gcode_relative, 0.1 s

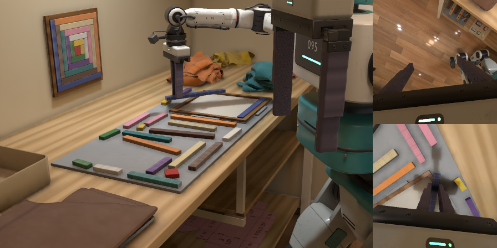R 367 -553 67, 0 0 -100, 21 -98 0, 20. L 369 450 301, 0 0 -100, 0 -100 0, 128. Base. Camera 620 998 507, -17 -93 -33, -98 19 -2

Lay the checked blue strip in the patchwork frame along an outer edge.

T1 G91 G1 X-2.2 Y2.1 Z0.0 A-0.1 B-0.2 C-4.0 S11.9
